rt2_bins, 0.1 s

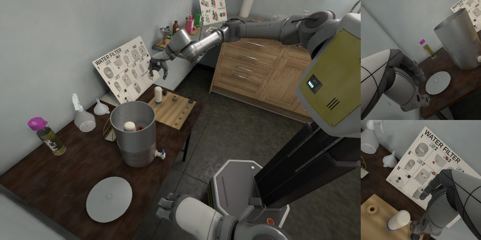R 701 -346 209, 0 0 -100, 94 -34 0, 33, tips 13 16 134, 16 85 136, 7 47 80, -11 43 71. L 594 316 224, 34 -16 -93, -84 40 -38, 28, tips 15 -28 134, 25 -73 135, 7 -73 135, -11 -74 131. Base. Camera 624 432 710, -6 -68 -73, -100 0 9

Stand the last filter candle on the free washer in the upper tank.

0 128 128 128 128 128 128 172 128 128 128 128 128 128 128 128 128 128 128 128 128 128 128 128 128 128 184 128 128 128 128 128 128 128 128 128 128 128 128 128 128 128
